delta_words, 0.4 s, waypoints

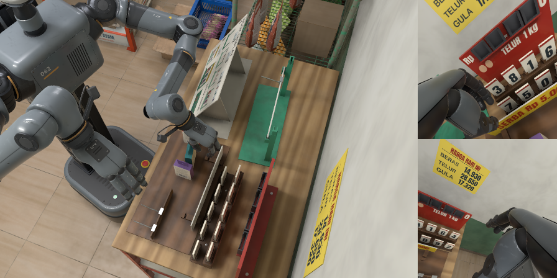R -219 800 346, 0 100 0, 79 0 -61, 96, tips 17 -13 122, 29 106 123, 6 107 125, -18 107 121. L -37 1119 559, 1 100 1, -95 1 33, 21, tips 17 -28 124, 25 -65 125, 6 -65 124, -13 -41 67. Camera 1323, -2 88 47, 100 2 0

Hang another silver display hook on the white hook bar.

R right 0 L left 97 down 42 near 102 cw 1 open 1t500500500i500500500m500500500r500500500
